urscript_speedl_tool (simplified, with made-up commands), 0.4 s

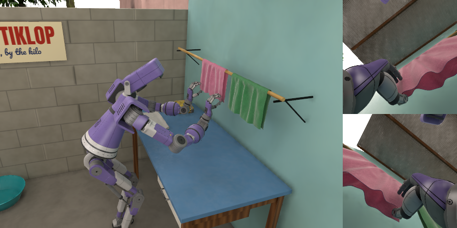R 340 616 1620, 82 -50 28, -47 -87 -17, 42, tips 15 19 125, 21 75 126, 4 75 125, -13 76 122. L 242 622 1881, 82 -50 29, 47 87 17, 42, tips 15 -18 125, 21 -75 125, 4 -75 126, -13 -76 122. Base. Camera 1804, 1 42 91, 100 -3 0

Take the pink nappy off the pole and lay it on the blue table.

right: speedl(in_tool([0.000, 0.003, -0.002, 0.00, 0.00, 0.00]), a=5)
right: rq_move(162)
right: set_thumb([0.000, 0.011, -0.001])
right: set_index([0.000, -0.010, -0.001])
right: set_middle([0.000, -0.007, -0.001])
right: set_ring([0.000, -0.007, 0.000])
left: speedl(in_tool([-0.001, -0.002, -0.005, 0.00, 0.00, 0.00]), a=5)
left: rq_move(158)
left: set_thumb([0.000, -0.010, -0.001])
left: set_index([0.000, 0.005, 0.000])
left: set_middle([0.000, 0.006, -0.001])
left: set_ring([0.000, 0.011, 0.000])
set_base([0.000, 0.000, 0.000])
